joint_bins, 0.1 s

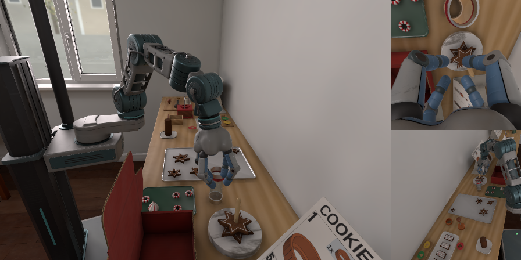R joints 2 68 34 78 -7 56 -3, 424 -473 174, 13 -17 -98, 47 -86 21, 39, tips 0 -30 157, 29 0 157, 0 28 157, -28 0 157. Torso joints 574. Base. Camera 190 -887 540, 33 85 -42, 94 -35 2

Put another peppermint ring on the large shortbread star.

113 152 114 157 122 102 122 54 128 128 128 129 128 128 128 128 128 128 128 128 128 128 128 128
